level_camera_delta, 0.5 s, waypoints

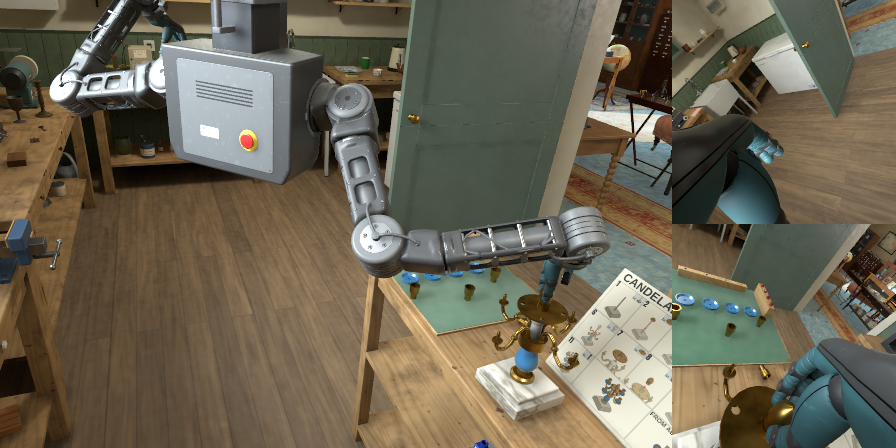R 477 578 861, 0 100 0, 39 0 92, 20, tips 16 31 124, 24 64 126, 6 66 125, -10 40 63. L -498 290 1666, 0 100 0, -43 0 -90, 96, tips 15 12 123, 21 -106 124, 4 -106 125, -13 -107 122. Base. Camera 861, 3 46 89, 100 -6 0

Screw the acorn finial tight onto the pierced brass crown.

R499500501499618500485t502524491i498487495m500487495r500501494 L500500500 B500500500
